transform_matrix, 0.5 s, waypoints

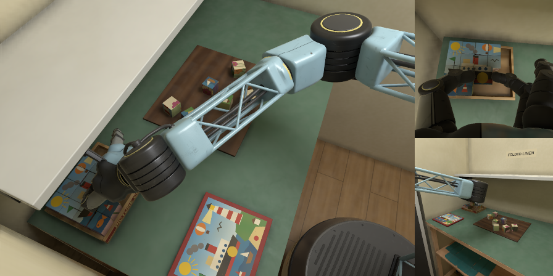R 849 352 100, 64 9 -76, 18 -98 4, 32, tips 0 -29 158, 30 111 168, 0 26 160, -30 110 168. Camera 482 459 738, 29 -45 -84, -83 -56 1
matrix: 0.745 0.178 0.643 0.849 0.161 -0.983 0.085 0.352 0.648 0.040 -0.761 0.100; gripper: 0.032; thumb: 0.000 -0.029 0.158; index: 0.030 0.111 0.168; middle: 0.000 0.026 0.160; ring: -0.030 0.110 0.168

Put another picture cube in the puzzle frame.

matrix: 0.746 0.169 0.644 0.851 0.155 -0.985 0.080 0.353 0.648 0.040 -0.761 0.086; gripper: 0.017; thumb: 0.000 -0.028 0.157; middle: 0.000 0.023 0.159
